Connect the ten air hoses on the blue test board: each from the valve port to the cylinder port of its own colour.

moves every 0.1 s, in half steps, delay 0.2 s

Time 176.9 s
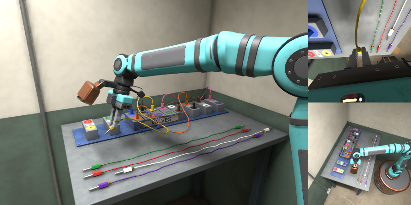C519 R459585430478596481566500425014

R458452532530482471500
R460454534532482470500
R460458534533480472500
R460460534535480472500
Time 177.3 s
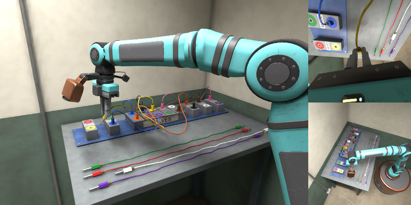C519 R452577436498600497574500432014

R460464532535480474500
R460466532536482476500
R462468531536482476500
R462470533536480478500
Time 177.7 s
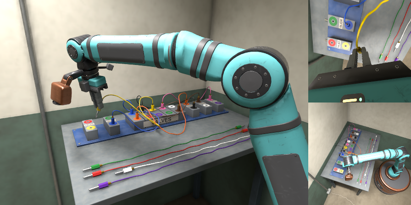C519 R444570442513597518581500442014

R462472533538480477500
R462474533538480479500
R464478531537482481500
R466490530535482484500
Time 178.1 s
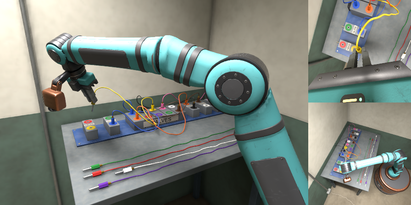C519 R438566447522590538587500450014

R473510525530486487500
R480536519523490491500
R488558511513494495500
R495572505507496496500
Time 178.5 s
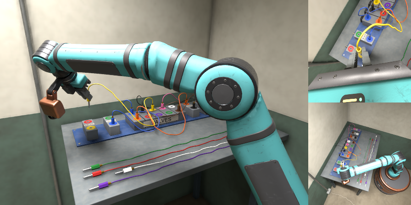C519 R431565453526576559592500460014

R502574500
R503568497
R504554499
R502536500
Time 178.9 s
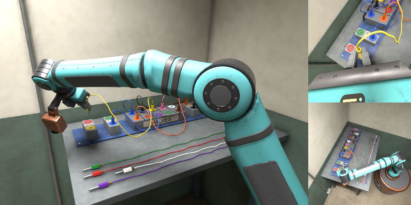C519 R430578454527572564592499462014

R502518500
hold
hold
R504496499
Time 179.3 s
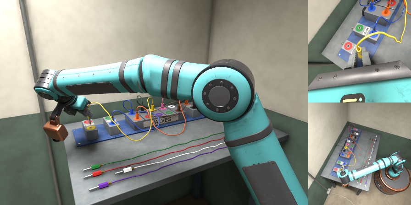C519 R430584454527573563592499462014

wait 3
R502504500500500502500
R504510499501500504500
R504520501
R506524501
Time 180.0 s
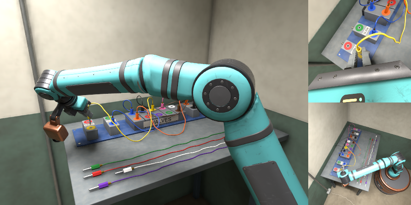C519 R430585453526573563592500462014

R504528501500500502500
R502528500
R502528500
R502530500
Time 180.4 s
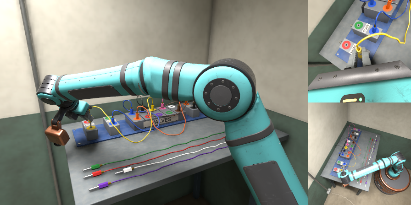C519 R430590454525573564592502462014

R502532500
R502536500496500501500
R502536502
R502542502492500502500
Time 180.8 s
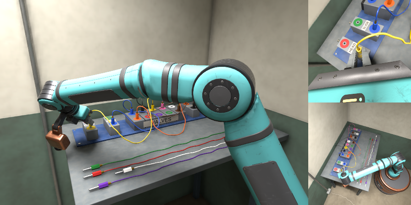C519 R430593454525572565592502462014

R502540502492500502500
R502534502
hold
R502532502492500502500
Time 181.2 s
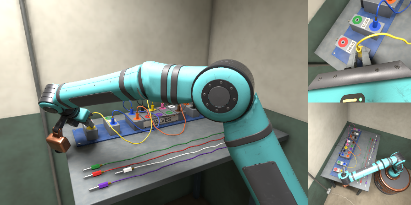C519 R430596454525572564592502462014

hold
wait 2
R502512502496500501500
R502498500498500500500
R502494500500500500500
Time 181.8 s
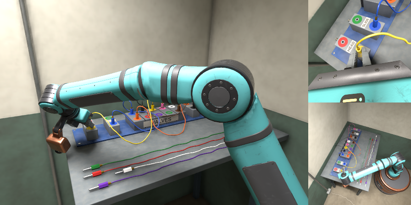C519 R430597454525573564592502462014

R502494500500500502510
hold
R504494499
hold
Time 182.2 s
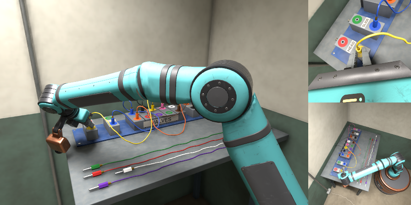C519 R430597454526573564592501462015

R503492497
R501482494
R498466490500502502500
R496442482501506504500
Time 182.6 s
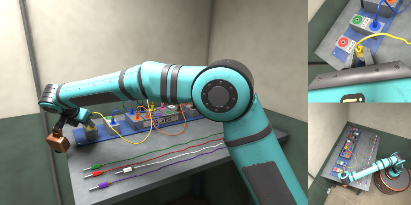C519 R430596454525573564592502462024

R495424479502514510500
R497412476506526517500
R505412478510538526500
R528426486514552534500
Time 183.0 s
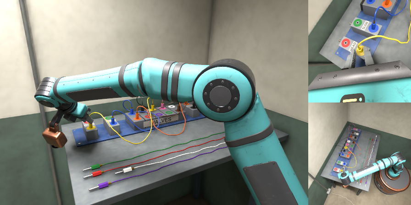C519 R429589451525573563591504459024

R558442495519562539500
R598466509522568542500
R628486520526568541500
R650500528526568541500
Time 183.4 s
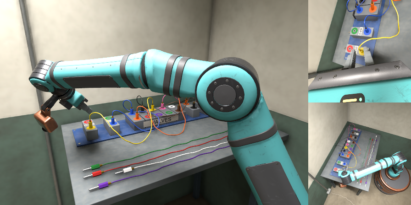C519 R431577449529574561578520440024

R658510530528568541500
R663514531528568541500
R665514531530568540500
R665514532531566538500
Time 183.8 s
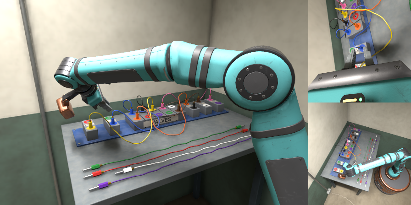C519 R456575453536573559535548419024

R665514532531566536500
R663514533533566536500
R665514531533566536500
R665514531535566535500
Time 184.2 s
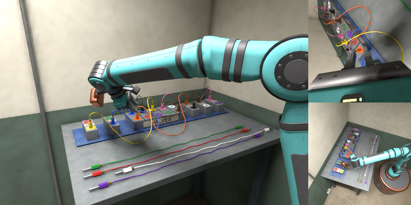C519 R484578459542571556489565425024

R665512531535566535500
R665512531534566533500
R663514531534566533500
R664514529536564531500
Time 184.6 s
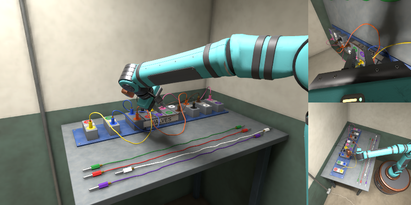C519 R512581464548570552449571452024

R664514529538564530500
R664512529540564530500
R662512529540564530500
R662514529539564528500
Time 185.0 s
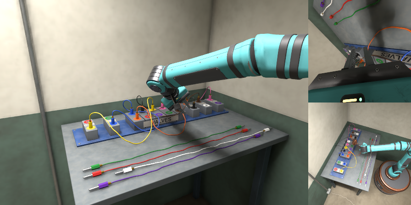C519 R540584470554570547424564491024

R662516527539564528500
R662516527541564526500
R658518526541564526500
R645524525542562523500
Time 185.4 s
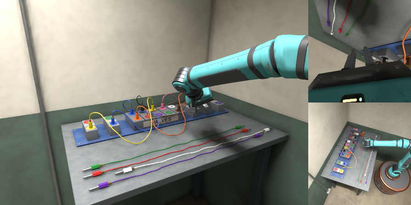C519 R568587475558570541419546536024

R626532523542560521500
R594542518538554516500
R567546514534546513500
R539546510526536508500
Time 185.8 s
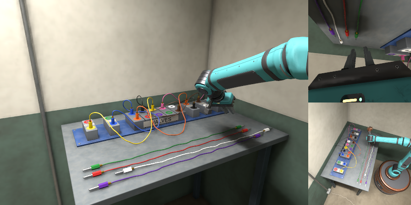C519 R593591479561570536434521572024

R522538505520526506500
R511524502511516502500
R504512499506508501500
hold
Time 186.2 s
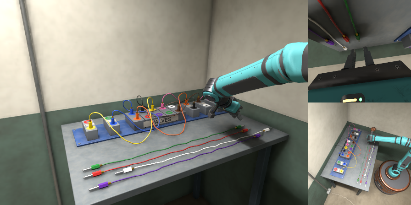C519 R602599481565569533453502588024

hold
hold
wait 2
R500498498
R499500496
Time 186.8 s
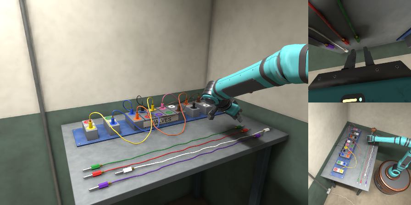C519 R603601481566568532456500590024

hold
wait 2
R502504500
R504512501
R509524502500498500500
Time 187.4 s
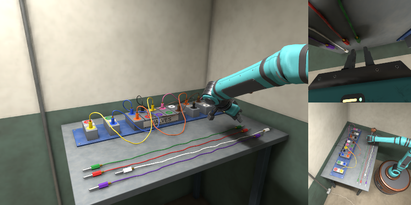C519 R603601481566568532456500590024

R511532504500496502500
R511536502
R508534500
R504528499500498500500
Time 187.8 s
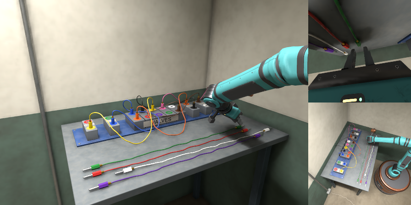C519 R604606482565568533455500589024

R502520500
hold
R500504498
R500500498
